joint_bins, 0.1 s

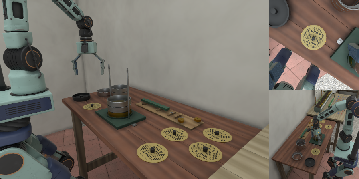R joints -34 -3 -24 132 -2 50 -39, 336 51 198, 0 0 -100, 76 -64 0, 138. Torso joints 320. Base. Camera -38 -861 373, 59 76 -27, 79 -61 -2

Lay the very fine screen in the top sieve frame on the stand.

130 139 128 133 135 113 122 255 128 128 128 128
